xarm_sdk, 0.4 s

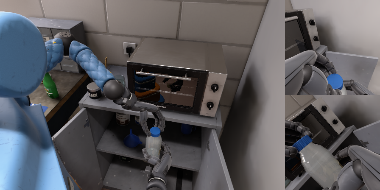R 459 91 910, 5 98 -19, 100 -6 -1, 53, tips 17 12 123, 27 81 125, 6 83 125, -16 83 121. L 463 89 1017, 0 -51 -86, -100 0 0, 35, tips 17 -20 124, 26 -73 125, 6 -72 124, -15 -70 121. Camera 154 -334 1574, 41 69 -60, 86 -52 0
right.set_servo_cartesian([459.4, 90.7, 910.0, -176.3, -79.1, 83.1])
right.set_gripper_position(473)
right.move_thumb(17.0, 12.1, 123.4)
right.move_index(26.7, 81.3, 124.8)
right.move_middle(5.6, 82.7, 124.9)
right.move_ring(-15.8, 83.2, 121.2)
left.set_servo_cartesian([463.4, 88.7, 1017.5, 179.8, -30.8, -90.0])
left.set_gripper_position(314)
left.move_thumb(16.7, -20.3, 124.0)
left.move_index(25.9, -72.6, 124.8)
left.move_middle(5.6, -71.9, 124.5)
left.move_ring(-14.7, -70.5, 121.4)

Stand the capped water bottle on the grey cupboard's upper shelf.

right.set_servo_cartesian([459.3, 90.7, 910.4, -176.5, -79.1, 83.2])
right.set_gripper_position(343)
right.move_thumb(19.4, 38.7, 118.4)
right.move_index(26.6, 66.7, 122.7)
right.move_middle(4.6, 75.4, 123.3)
right.move_ring(-16.8, 79.1, 121.2)
left.set_servo_cartesian([463.5, 88.7, 1017.2, 179.8, -30.7, -90.0])
left.set_gripper_position(164)
left.move_thumb(18.6, -38.8, 120.0)
left.move_index(24.9, -63.4, 122.8)
left.move_middle(5.6, -68.1, 123.8)
left.move_ring(-14.5, -65.8, 121.4)
